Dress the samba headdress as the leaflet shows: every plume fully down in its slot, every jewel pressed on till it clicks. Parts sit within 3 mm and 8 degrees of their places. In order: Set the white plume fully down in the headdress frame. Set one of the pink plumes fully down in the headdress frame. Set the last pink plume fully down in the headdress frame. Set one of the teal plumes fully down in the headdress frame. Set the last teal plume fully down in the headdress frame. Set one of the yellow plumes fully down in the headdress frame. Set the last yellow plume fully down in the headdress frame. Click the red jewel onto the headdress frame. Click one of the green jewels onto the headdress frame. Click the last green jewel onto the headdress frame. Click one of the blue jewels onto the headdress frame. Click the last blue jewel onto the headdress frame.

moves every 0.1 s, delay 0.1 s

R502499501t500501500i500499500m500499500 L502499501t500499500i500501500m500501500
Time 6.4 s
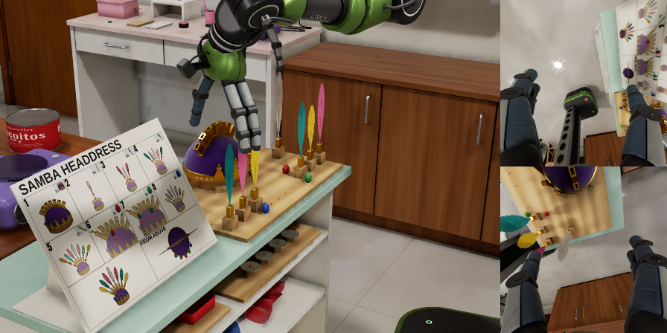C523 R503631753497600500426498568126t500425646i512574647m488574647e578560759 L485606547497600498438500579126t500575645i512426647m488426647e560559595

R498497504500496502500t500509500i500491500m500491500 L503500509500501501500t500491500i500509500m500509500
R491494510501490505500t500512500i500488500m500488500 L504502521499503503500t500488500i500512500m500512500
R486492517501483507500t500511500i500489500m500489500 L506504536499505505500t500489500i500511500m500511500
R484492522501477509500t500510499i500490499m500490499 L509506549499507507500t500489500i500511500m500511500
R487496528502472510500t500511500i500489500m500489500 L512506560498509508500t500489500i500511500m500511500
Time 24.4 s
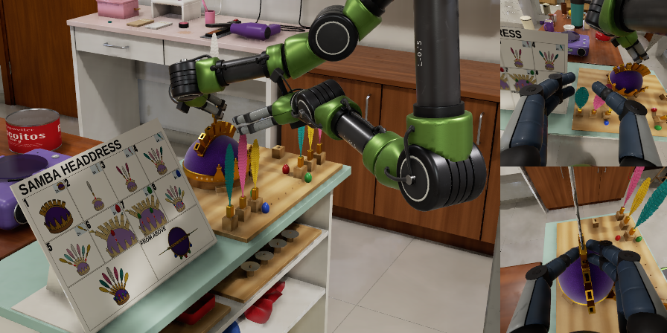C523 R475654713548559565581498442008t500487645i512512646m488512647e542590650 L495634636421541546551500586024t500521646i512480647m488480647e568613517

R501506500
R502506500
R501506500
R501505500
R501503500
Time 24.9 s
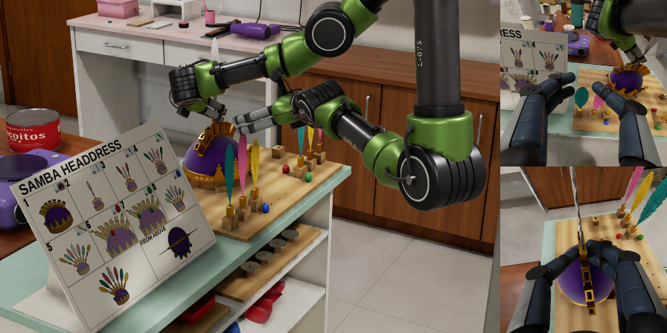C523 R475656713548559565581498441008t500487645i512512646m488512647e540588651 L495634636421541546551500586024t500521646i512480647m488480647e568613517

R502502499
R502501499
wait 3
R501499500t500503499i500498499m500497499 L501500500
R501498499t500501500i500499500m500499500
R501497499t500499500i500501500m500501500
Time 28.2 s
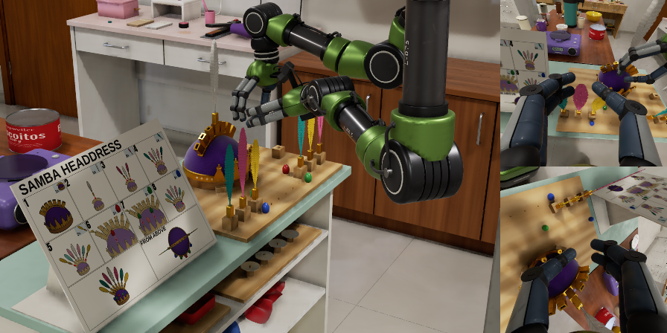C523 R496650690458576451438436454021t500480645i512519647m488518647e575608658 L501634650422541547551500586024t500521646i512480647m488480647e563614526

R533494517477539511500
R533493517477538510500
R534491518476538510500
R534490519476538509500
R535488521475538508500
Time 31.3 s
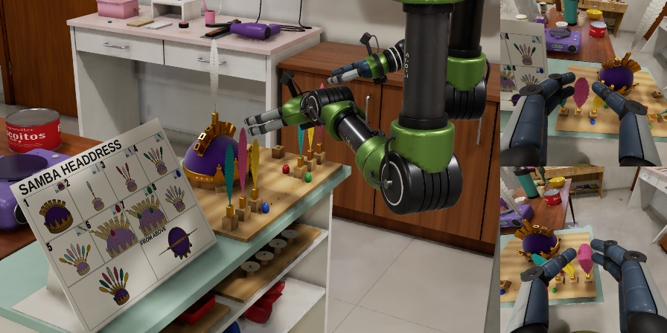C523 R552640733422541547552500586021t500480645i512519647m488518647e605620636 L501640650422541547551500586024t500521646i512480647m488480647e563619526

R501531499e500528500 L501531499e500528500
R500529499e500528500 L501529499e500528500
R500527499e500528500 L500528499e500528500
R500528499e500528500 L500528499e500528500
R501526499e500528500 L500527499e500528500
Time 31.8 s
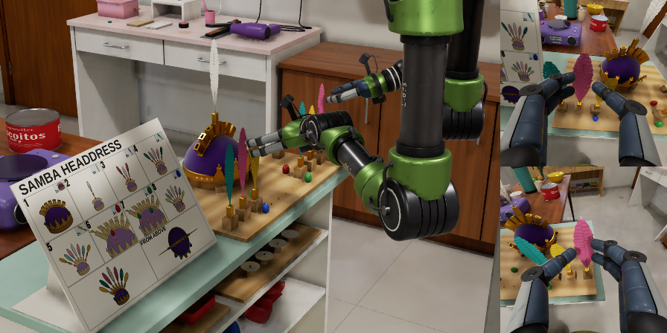C523 R552652734422541547552500586021t500480645i512519647m488518647e605631636 L501653650422541547551500586024t500521646i512480647m488480647e563630526

R501527499e500528500 L501527499e500528500
R501527499e500528500 L501527499e500528500
R501526499e500528500 L501526499e500528500
R501526499e500528500 L501527498e500528500
R500526499e500528500 L500527498e500528500
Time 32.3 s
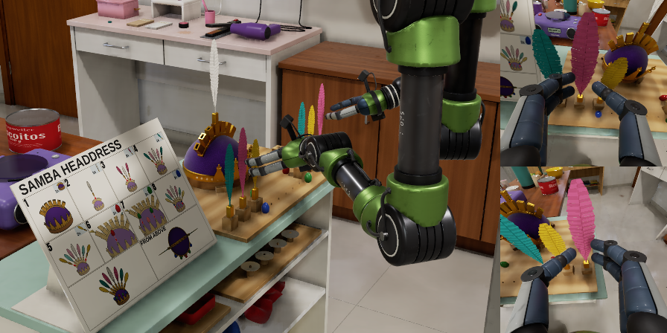C523 R552664734422541547552500586021t500480645i512519647m488518647e605642636 L501664650421541547551500586024t500521646i512480647m488480647e563641526

R500528499e500528500 L500528499e500528500
R500527499e500528500 L500527499e500528500
R501527499e500528500 L501527499e500528500
R501526499e500528500 L501527499e500528500
R501527499e500528500 L501527499e500528500
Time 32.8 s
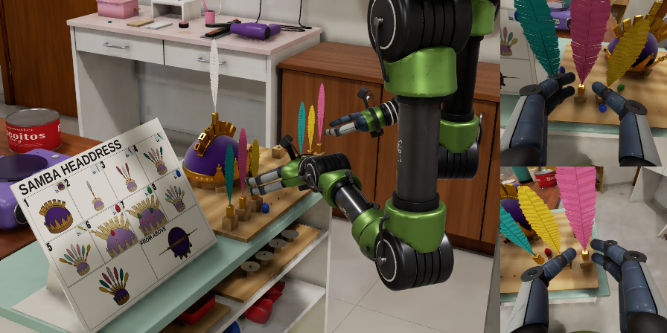C523 R552675734422541547552500586021t500480645i512519647m488518647e605653636 L501675650421541547551500586024t500521646i512480647m488480647e563653526

R500524499e500528500 L500524499e500528500
R500520499e500527500 L500520499e500527500
R500513499e500520500 L500513499e500520500
hold
hold
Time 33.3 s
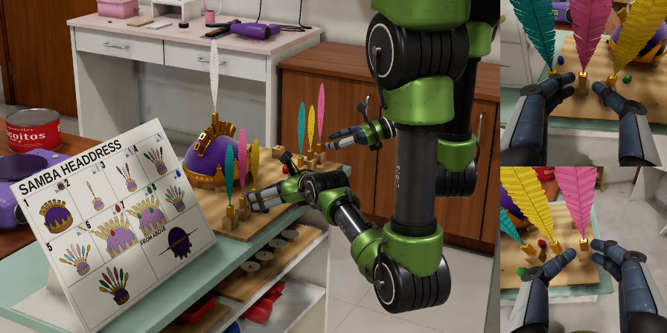C523 R552683733422541547552500586021t500480645i512519647m488518647e605664636 L501683650422541547551500586024t500521646i512480647m488480647e563663526

L501501499
hold
hold
R497502502500500501500t500498500i500502500m500502500
R493504504
R490506506
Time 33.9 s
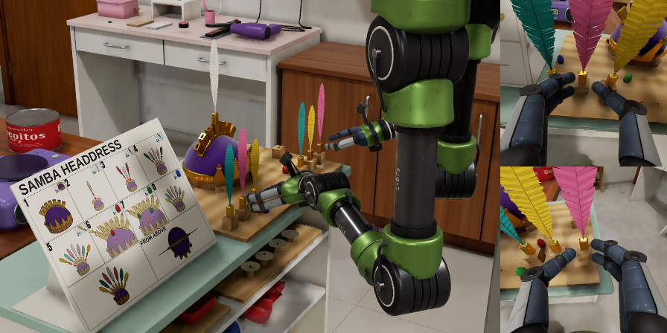C523 R552684734422541547552500586022t500480645i512519647m488519647e605665636 L501684650421541547551500586024t500521646i512480647m488480647e563664526

R488506507
R488506506
R489505505
R491504505
R493503504
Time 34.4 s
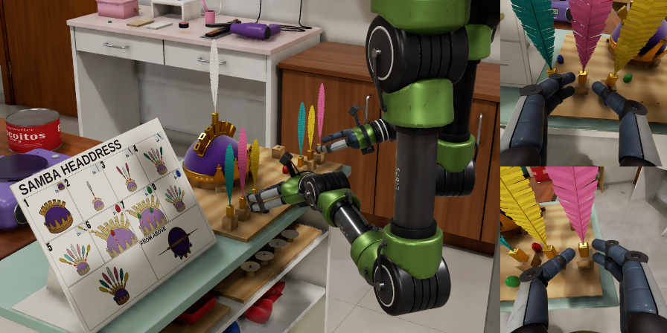C523 R547686737422540547552500586025t500479645i512520647m488520647e604665639 L501684650422541547551500586024t500521646i512480647m488480647e563664526

R495502502
hold
hold
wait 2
R501498499500501500500t500504500i500495500m500494500
hold
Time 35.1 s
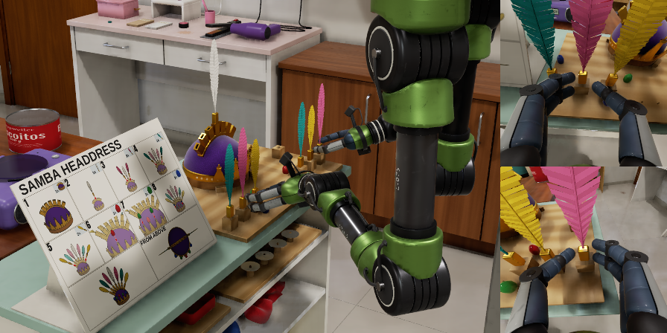C523 R545687738422540547552500586025t500479645i512520647m488520647e604665640 L501684650422541547551500586024t500521646i512480647m488480647e563664526

Rt500504500i500495500m500494500
R501499499500501500500t500504500i500495500m500494499
Rt500504500i500495500m500498499
Rt500505500i500495500
Rt500502499i500498499m500496499
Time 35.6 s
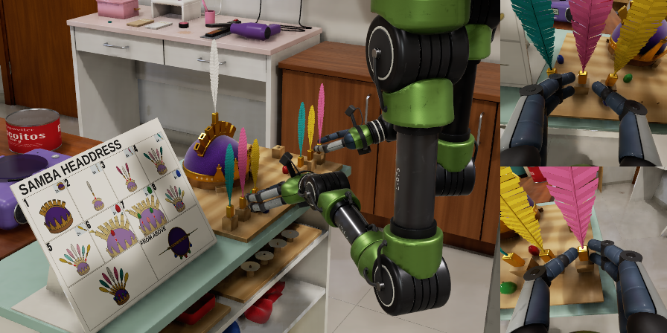C523 R546687738422541548553500585014t500484646i512514647m488515647e604665640 L501684650422541547551500586024t500521646i512480647m488480647e563664526

R500499499t500505498i500496498m500493498
Rt500505497i500495497m500492497
R500498499t500504498m500493498
R500491499t500503499i500496498m500494498
R501482498
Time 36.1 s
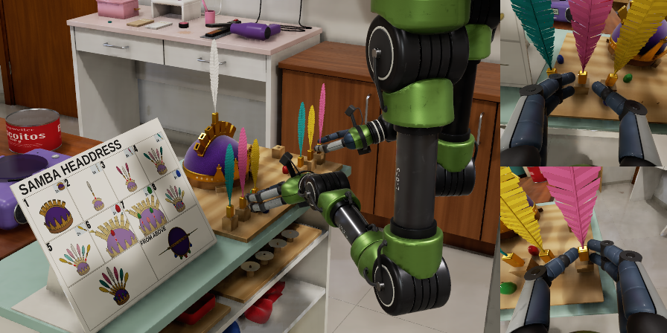C523 R546687738422541548553500585012t500485645i512514647m488515647e604665640 L501684650422541547551500586024t500521646i512480647m488480647e563664526

R504472497i500497499m500496499
R508465494
R514462482501499499500
R517463466502499498500
R510465452503498497500
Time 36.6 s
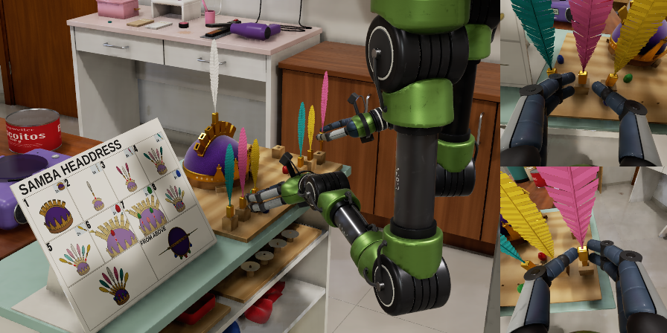C523 R548677736423541548553500585012t500484645i512514646m488514647e604665639 L501684650422541547551500586024t500521646i512480647m488480647e563664526

R498467443503498496500
R486469440503497496500t500505498i500496499m500495498
R477471441502497496500t500506498
R470472444502496496500
R463473447503496497500t500504499m500496499
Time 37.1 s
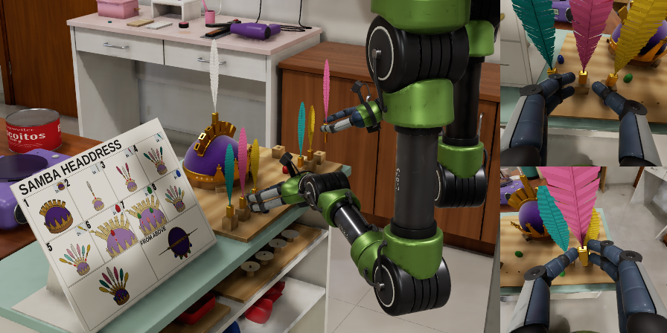C523 R546664715424544548550494586012t500484645i512514646m488514647e606664622 L501684650421541547551500586024t500521646i512480647m488480647e563664526

R455475455503496497500t500505498
R448478463504496498500i500495498m500495498
R440481475504496499500
R435485485504497500500
R431488494504498500500
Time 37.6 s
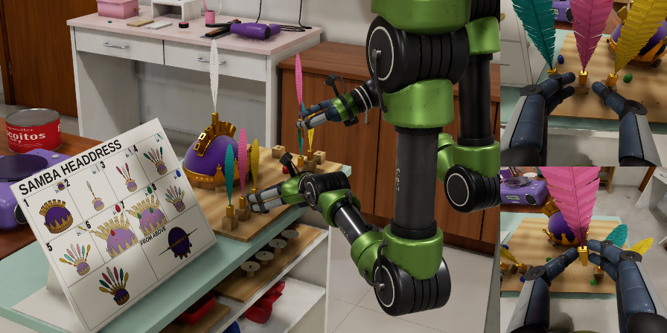C523 R528655698424545546546488588012t500484645i512513646m488514647e614663618 L501684649421541547551500586024t500521646i512480647m488480647e563664526

R430491499504499501500
R429493503504500501500
R429494505505501501500
R430494507505501500500
R432495508505502500500
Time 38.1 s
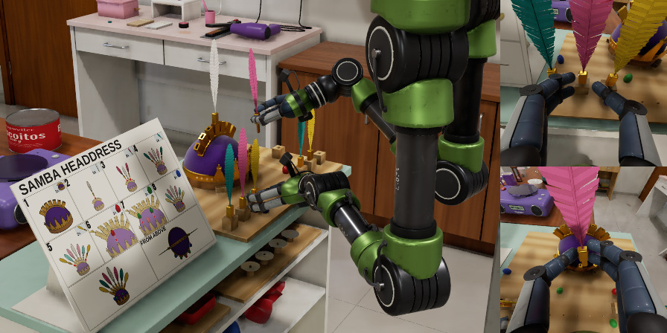C523 R500652698423543548545483587012t500484645i512513646m488514647e607665635 L501684650421541547551500586024t500521646i512480647m488480647e563664526

R438495509504502500500
R446496509504503500500
R457497509504504499500
R467497508505504499500
R480498506
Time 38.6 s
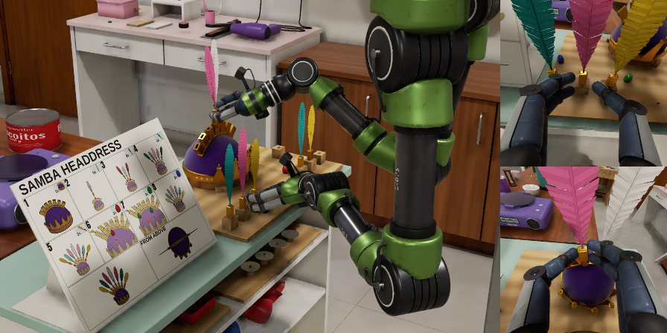C523 R476650702426540553548477585012t500484645i512513646m488514647e591664646 L501684650422541547551500586024t500521646i512480647m488480647e563664526

R490498503i500497499m500497499
Rt500504499
hold
hold
hold
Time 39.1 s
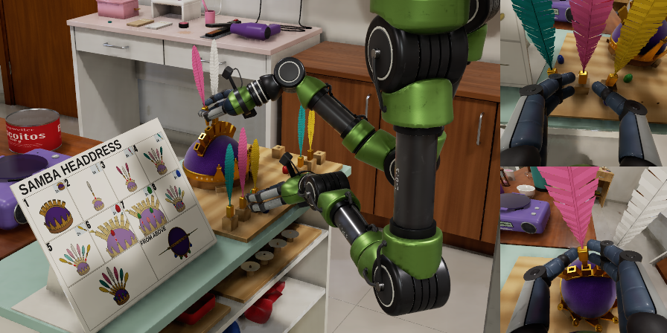C523 R471650704427539556550474583012t500484645i512513646m488514647e587663648 L501684650422541547551500586024t500521646i512480647m488480647e563664526

R500501500500502500500 L498500500
R500503501500504499500 L496500500
R500505501 L495501501
R500505501 L494502502
R501504501 L494502503
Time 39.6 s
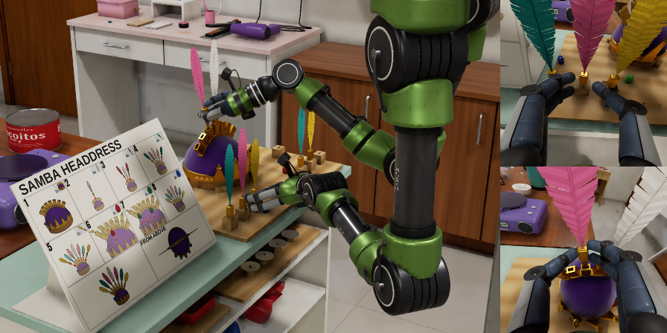C523 R471651704429540558552474581012t500484645i512513646m488514647e587663648 L500684650422541547551500586024t500521646i512480647m488480647e563664527

R501504500 L495502503
R502503500 L495502503
R501503500 L495503503
R501504501 L495503503
R501505501 L495502503
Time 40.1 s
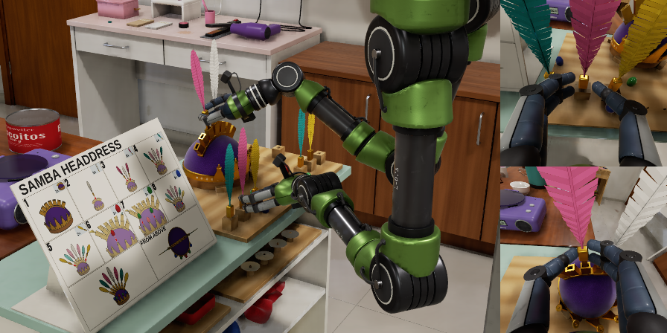C523 R471653705429540559553474581012t500484645i512513646m488514647e587663647 L498686651422541547551500586024t500521646i512480647m488480647e562665529

R502506501 L495502503
R502506501 L494502503
R502506501 L494503503
R502507501 L495502503
R502507501 L497501502
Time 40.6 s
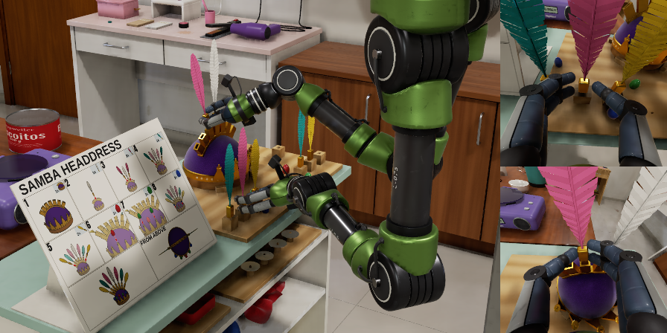C523 R472655705429540559553474581012t500484645i512514646m488514647e588663647 L495687653422541547551500586024t500521646i512480647m488480647e561665531

R502507501
R502505501
R501504501 L500500499
R501503500
R501503500
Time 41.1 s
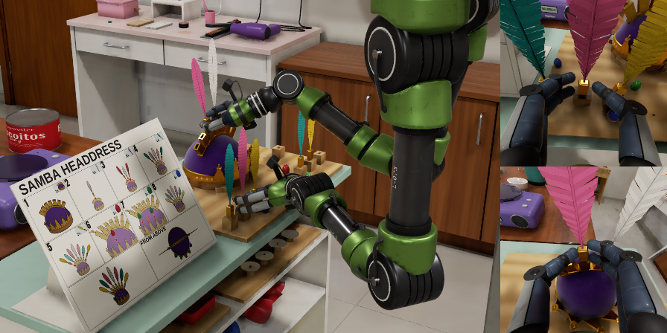C523 R472658706430540559553474581012t500484645i512514646m488514647e589663646 L494687653422541547551500586024t500521646i512480647m488480647e561665532

hold
hold
R501500499i500498499m500498499 Lt500496500i500504500m500504500
R500499499t500501500i500499500m500499500 Lt500495500i500506500m500506500
R501498499t500499500i500501500m500501500 Lt500495500i500506500m500506500
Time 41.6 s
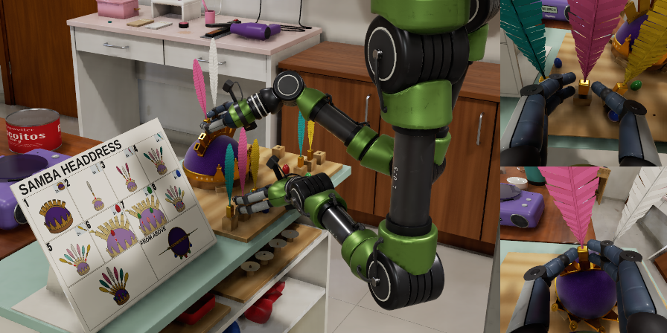C523 R472658706429540559553474581012t500484645i512514646m488514647e590663646 L494687653422541547551500586021t500519646i512481647m488481647e561665532

R502496498t500498500i500502500m500502500 Lt500495500i500506500m500506500
R506492494t500497500i500503500m500503500 Lt500495500i500506500m500506500
R511487489 Lt500498499i500502499m500503499
R523486485497498500500i500502500m500503500 Lt500496498i500504498m500505498
R535490483494495500500i500502500 Lt500494497i500505497m500506497
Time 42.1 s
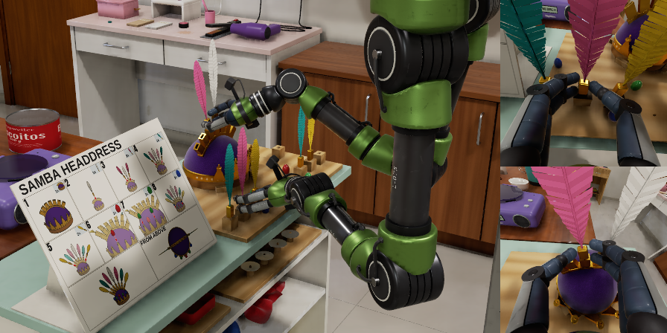C523 R474656704429540559553474581019t500481645i512517647m488517647e591664646 L494687653421541547551500586013t500516646i512486648m488485648e561665532

R549500484492493500500 Lt500495498i500504498m500505497
R559508485491492499500 L501498500
R566516486491492499500 L501491500t500496499
R569520487491493499500 L502481499m500506498
R570523489491494499500 L506472497500500501500
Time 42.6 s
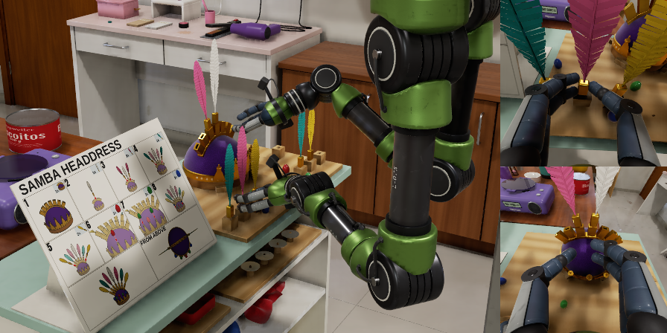C523 R495658698425546547544483588021t500481645i512518647m488519647e603665638 L494686653422541547551500586013t500515645i512486647m488485646e561665532

R570525491492495499500 L514467495500501502500
R569527495492496500500 L529467501499502503500
R568529500493498501500 L543469510497503504500
R564532510493500502500 L548471526496504504500
R558534520495503504500 L545473541496504504500
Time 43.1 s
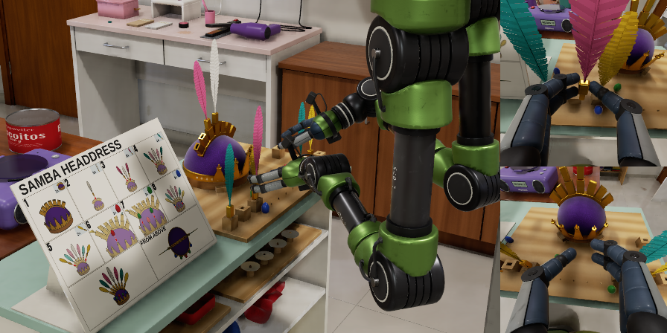C523 R522669695422551537539493592021t500481645i512518647m488519647e615663622 L504674654421539548553504584012t500515646i512486646m488486647e561665530

R546534529497506506500 L533474554496503504500
R534532533499509507500 L520475562496502503500
R520528531501511508500 L503476566496500503500
R510522525503511509500 L489477566496499503500m500503499
R504514516 L478478565496499502500t500495498i500504499m500504499
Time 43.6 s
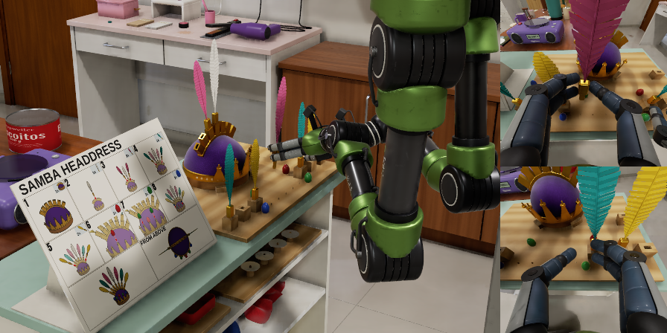C523 R537681707421545542547500588021t500481645i512518647m488519647e610662615 L513664677421538548555511583012t500515646i512486646m488486647e558664550

R502507508502505504500 L469478562496499502500t500494498i500505499
L464479560496498502500t500493497m500505498
L460479559496498502500
L459480557496498501500i500505498
L458481554496499501500t500494498i500506498
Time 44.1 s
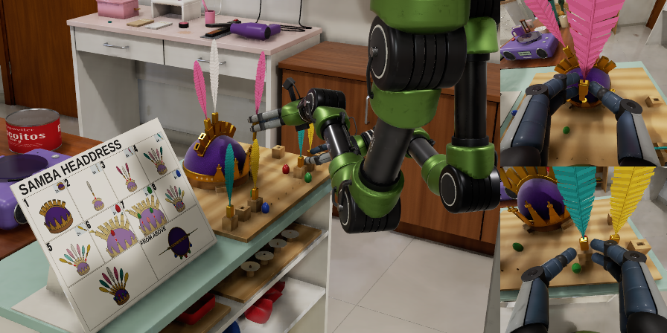C523 R538684710422540548552500585021t500481645i512518647m488519647e610662614 L501656702418538543552518583012t500514645i512486647m488485647e552655578

L460482548496499501500
L463485542496499501500
L468488533496499501500
L475492524496499501500
L483495513
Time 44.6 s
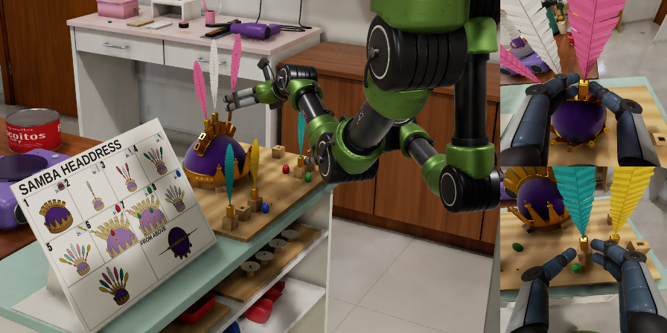C523 R538684710422540548552500585021t500481645i512518647m488519647e610662614 L486651721416539539550524583012t500515645i512486647m488486647e544639600

L492497506
L497498501500500500500t500496499i500504498m500504499
hold
hold
hold
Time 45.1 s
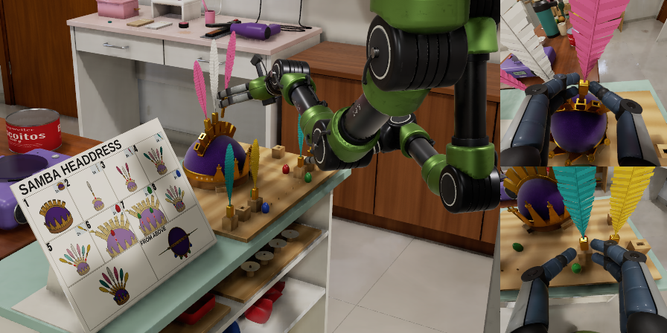C523 R538684710422540548552500585021t500481645i512518647m488519647e610662614 L482650723416539538549526583012t500515645i512486647m488485647e542634604

R499500500500501500500t500498500i500502500m500501500
R498500501500502499500 L500501498501499499500
R496501502m500501500 L500503498
R495501502 L500504498501499499500
R494502502 L500504498
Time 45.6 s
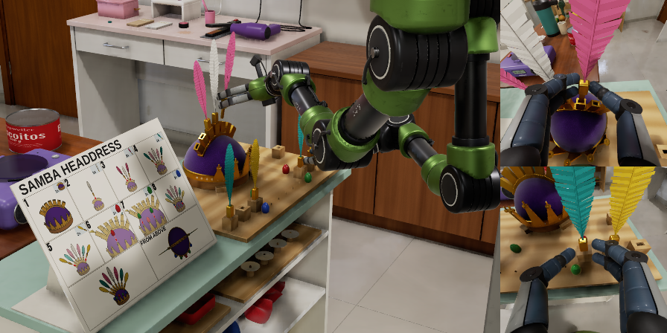C523 R537684711423541549554500584024t500479645i512520647m488520647e610662614 L482651723416539537549525584012t500515645i512486646m488485647e542634604

R494502502 L500504498
R495502502 L500503497
R495502502 L500503497
R495503503 L500503497
R495503503 L500505497
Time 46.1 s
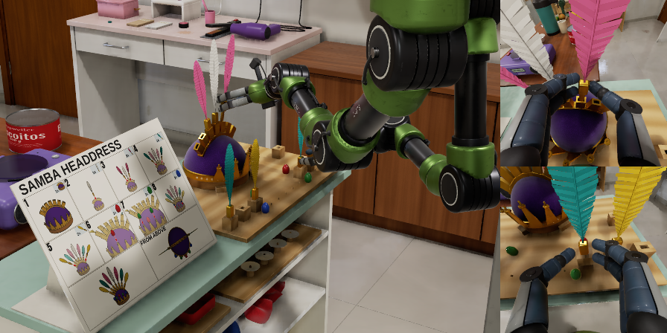C523 R535685712423541549554500584024t500479645i512520647m488520647e610662616 L482652723416540537549524584012t500515645i512486646m488485647e542635604

R494502503 L500506497
R494502503 L500506497
R494502502 L500506497
R495502502 L499506497
R496502502 L499506497
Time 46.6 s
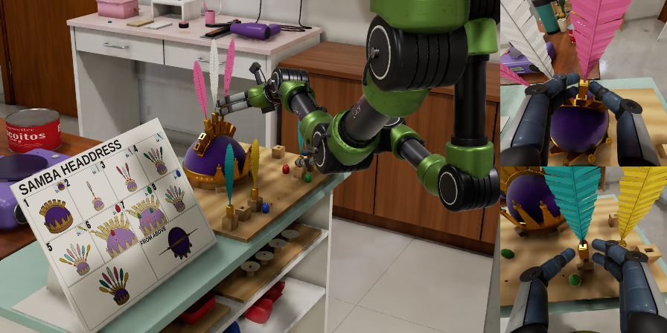C523 R532687714423541549554500584024t500479645i512520647m488520647e610663618 L482655722416540537549524584012t500515645i512486646m488485647e542635603

L499506497
L500505497
L500504497
R500499499 L500504498
L500503498
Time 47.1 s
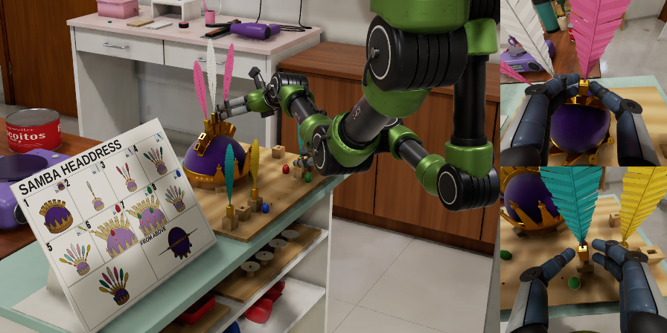C523 R531687714423541549554500584024t500479645i512520647m488520647e610663619 L482658722416540537549524584012t500515645i512486646m488486647e542636602

L500502498
hold
hold
hold
R501498499t500505500i500495500m500494500 L501499499t500497499i500502500m500502500
L502498499t500499500i500501500m500501500
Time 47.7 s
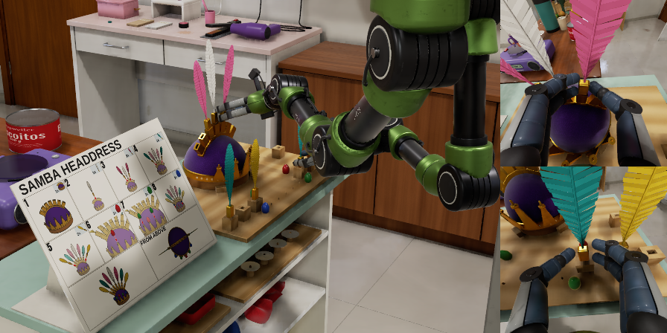C523 R531687714423541549554500584024t500479645i512520647m488520647e610663619 L481658721416540537549524584012t500515645i512486646m488486647e542636602

Rt500505500i500495500m500494500 L502497499t500501500i500499500m500498500
Rt500505500i500495500m500494500 L503496499t500503500i500498500m500497500
Rt500505500i500495500m500499499 L508492497t500504500i500496500m500497500
Rt500501500i500499500m500497499 L514487494
Rt500504498i500497498m500495498 L521482488501501499500i500498500
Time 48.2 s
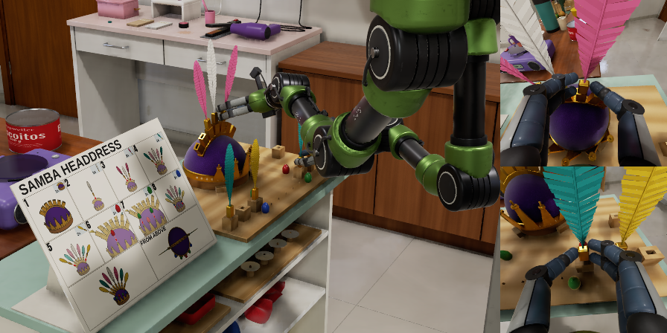C523 R531687714423541549554500584013t500485646i512515647m488515647e610663619 L483657721416540537549524584019t500519646i512483647m488482647e542637602

Rt500506496i500495497m500492497 L528480481502502498500
Rt500506497 L533482469504502498500
Rt500506498i500494498 L537488457504502498500
R500499498 L539496448504503498500
L540501443504503498500
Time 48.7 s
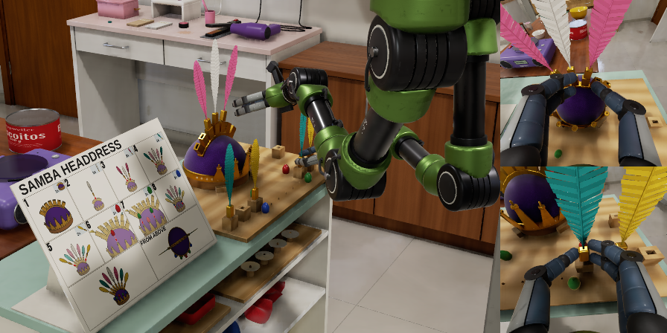C523 R531687714423541549554500584012t500485645i512515646m488515647e610663619 L495651711418541541552520583021t500520646i512482647m488482647e547645593

L539507441504503498500
R500497498 L538510439503502498500
R500490498 L535513438503502498500
R500480498 L531515436503502499500
R498470495502500499500 L525519435503502499500
